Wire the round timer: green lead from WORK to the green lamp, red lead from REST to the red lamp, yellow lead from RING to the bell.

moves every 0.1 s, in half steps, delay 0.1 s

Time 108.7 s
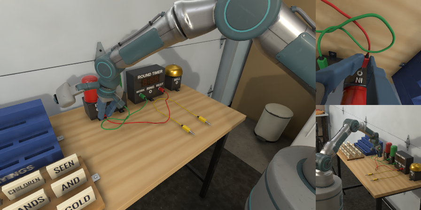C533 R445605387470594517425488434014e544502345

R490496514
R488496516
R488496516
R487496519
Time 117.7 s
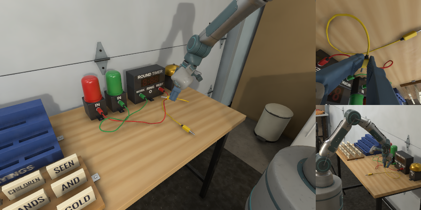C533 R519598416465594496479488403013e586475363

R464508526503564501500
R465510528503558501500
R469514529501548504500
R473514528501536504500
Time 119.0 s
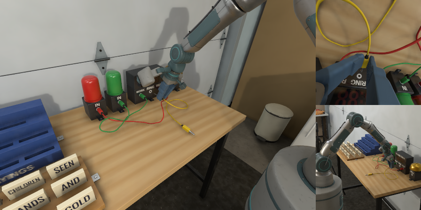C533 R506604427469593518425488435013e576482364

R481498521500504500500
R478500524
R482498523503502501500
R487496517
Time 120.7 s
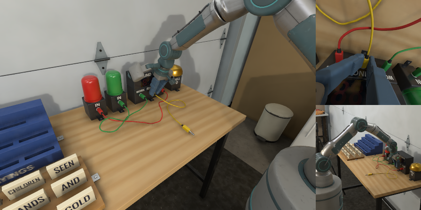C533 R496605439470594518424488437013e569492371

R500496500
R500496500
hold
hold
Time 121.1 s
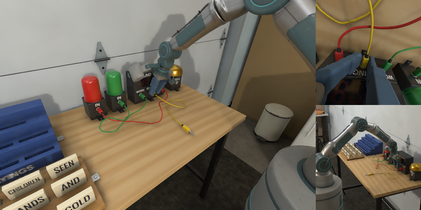C533 R495605439470593519424489436029e570492370

R505496496501500502500
R503494497
R503488497
R504478494
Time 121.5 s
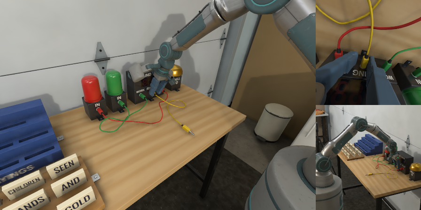C533 R495605439469593519424488436029e570491370

R510464486500498500500
R515450476500490500500
R524452463500468500500
R532464454499444498500
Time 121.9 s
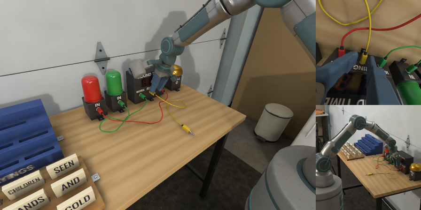C533 R497598437469593519426488434029e573486367

R533478452497432499500
R532486450497430499500
R531492452498430501500
R530496455498428501500
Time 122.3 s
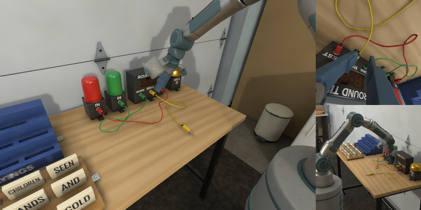C533 R503593427464593503462489408029e579481365

R529498459497428499500
R530498461499430498500
R529500459499430498500
R531502459499430498500
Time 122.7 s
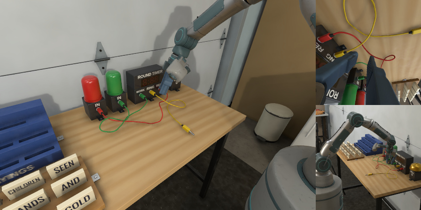C533 R509592418467593485513489402029e581480366

R530502463497430499500
R530502463497430499500
R529502466499430498500
R530502463499430498500
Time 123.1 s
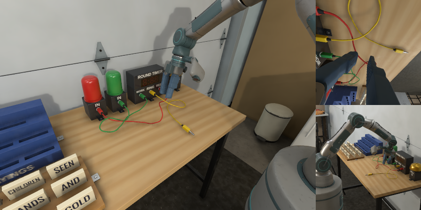C533 R515593410479593470561488421029e580482368

R531504465499430498500
R531506467499430498500
R531506467500430500500
R531504465500430500500
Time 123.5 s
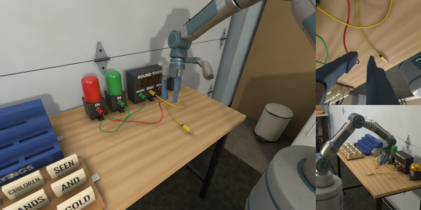C533 R521595403498593464592488463029e577484367

R533506464501430497500
R533508464501430497500
R536512461500430500500
R538514461500432500500
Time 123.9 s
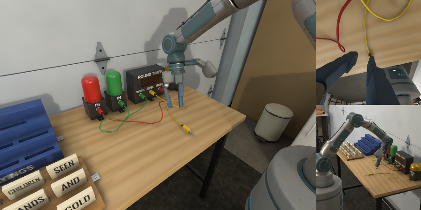C533 R528597396516593468598488514029e574482362

R534516462502438499500
R531518465502448499500
R523520474500466500500
R514518485500482500500
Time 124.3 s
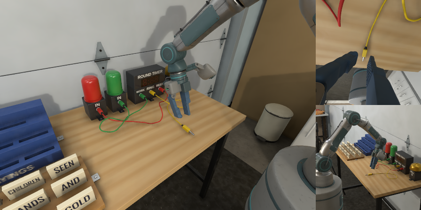C533 R535601388529593479582488556029e572479356

R508510493
hold
hold
hold
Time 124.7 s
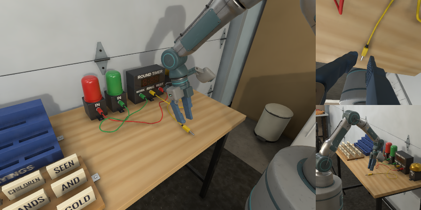C533 R536604386530593481577488563029e572479355

R502510499500504500500
R501524502500508500500
R501534502500510500500
R502538499500510500500
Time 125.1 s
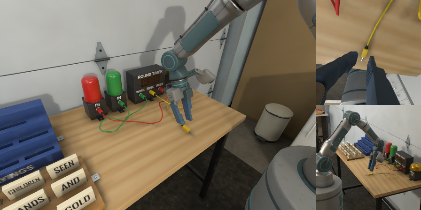C533 R536606386530593480579488560029e571481356

R504534499
R502526499
R502516499
R501508497500500500471
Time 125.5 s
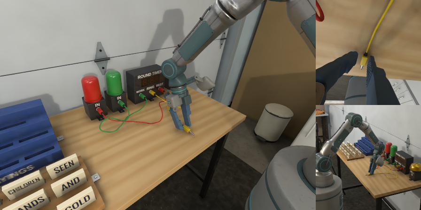C533 R536614386529593478581487557029e568485359

hold
R502500499
hold
R502498499
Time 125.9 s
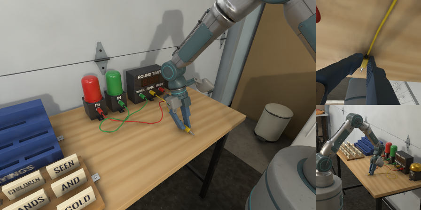C533 R536615386530593478581487557014e567486360

hold
R502496499
R502488499
R503476501501504502500
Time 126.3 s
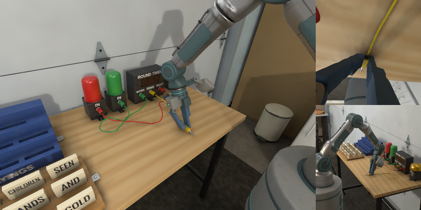C533 R536615386530593478581487557013e567486360

R507452517500522500500
R515434533500544500500
R518438544498562501500
R518456551498568501500
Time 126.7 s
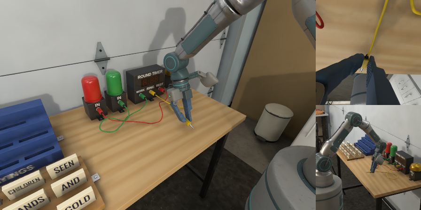C533 R537606390525593474590487543013e573482360

R517472553500570500500
R516480551500570500500
R515484548500570500500
R513486548500570500500
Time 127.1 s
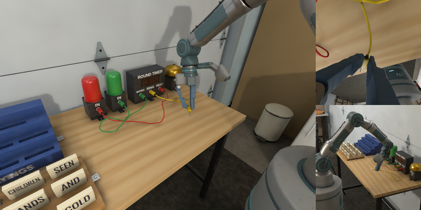C533 R540600401509593465599488493013e582480366

R513488546500570500500
R513492546500570500500
R511494547501570502500
R511494549503570501500
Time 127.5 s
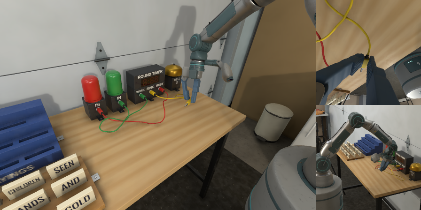C533 R543598412491593465582487444013e589480371

R511494549502570499500
R511494549500570500500
R510498551501570502500
R510498551503570501500
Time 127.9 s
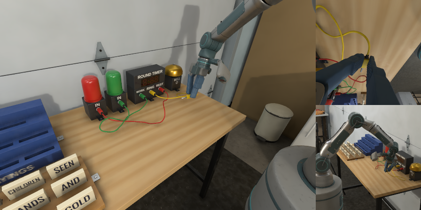C533 R545597423474593474542487410013e595478372

R511500553502570499500
R509500554502570499500
R510502558503570501500
R509504560503570501500
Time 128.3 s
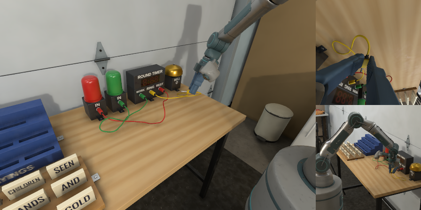C533 R546598434465593491491487401013e599477373

R506508565501570502500
R502512571502570499500
R495516569502562499500
R487520563503550501500
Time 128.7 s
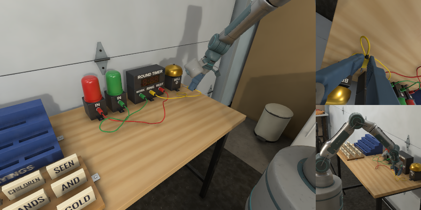C533 R548600449466593509443487419013e599479375

R486520547503528501500
R486514528502510499500
R490506509
hold
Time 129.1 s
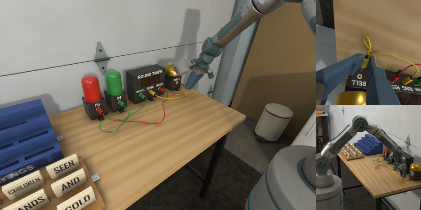C533 R545604459469593518425487435013e595484380

hold
hold
R492496509
R483496518503500501500
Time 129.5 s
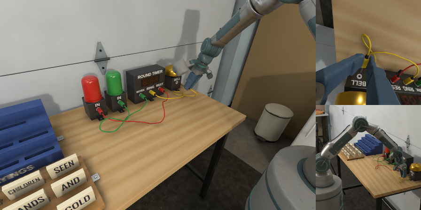C533 R544605459469593518425488435013e595485380

R480496521
R483496520
R486496515
R489498512
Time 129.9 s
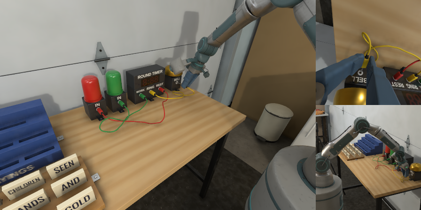C533 R540604464469593519425488435013e593488382

R488496514
R488496514
R485496518
R487496517
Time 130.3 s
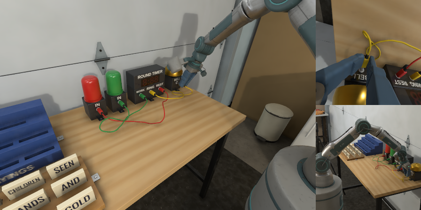C533 R537604467469593519425488435013e591490384

R483498520
R484498522
R482496523
R484496522
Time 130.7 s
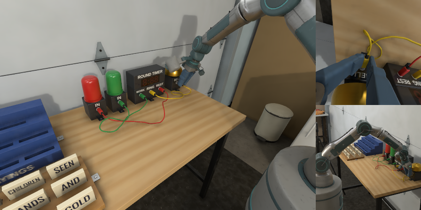C533 R535604469469594518425488435013e590493386

hold
hold
R496496506
R500496500503502501516
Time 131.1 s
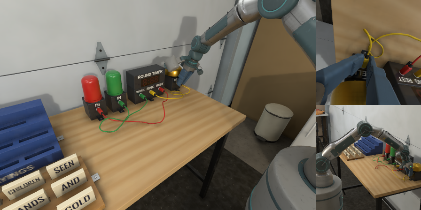C533 R534604471469594517425488435013e589495387

hold
hold
hold
R503494495
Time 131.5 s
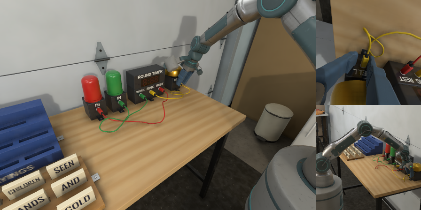C533 R534605471469593518425488435029e589494386

R503490495
R502482493
R504470486
R509462474
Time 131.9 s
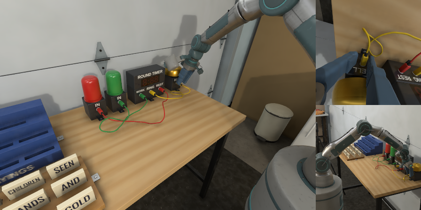C533 R534602470469593519425488435029e590493385

R532460450
R560462426500500500540
R576464417500500500540
R576470417500500500540
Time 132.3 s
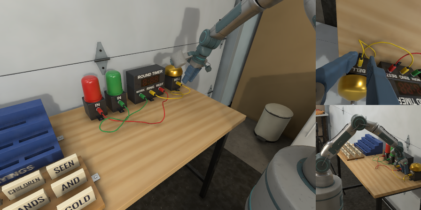C533 R543594458469593519425488435032e595482377

R567478426499500498540
R556482438497500499524
R538486456
R525490473
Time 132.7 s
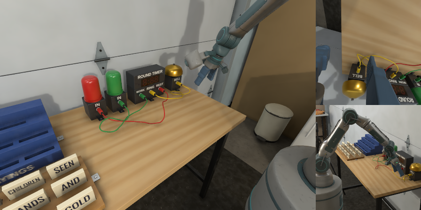C533 R556590444468593520424488436090e603470365

R512496486
hold
hold
hold
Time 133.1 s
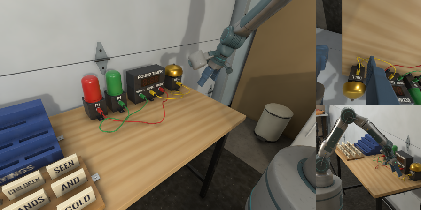C533 R558590442469593519424488436090e605468362

hold
hold
R499496498
hold
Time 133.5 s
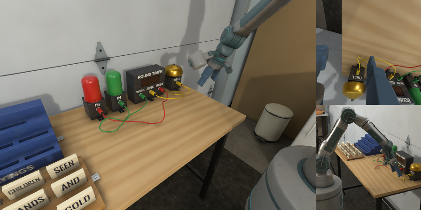C533 R558590442469593519424488436090e605468362

hold
hold
hold
hold
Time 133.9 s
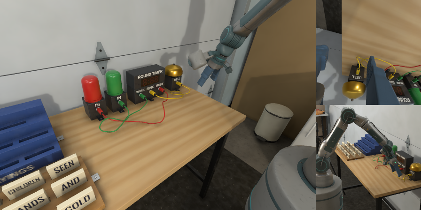C533 R558589442469593519425488436090e605468362

done
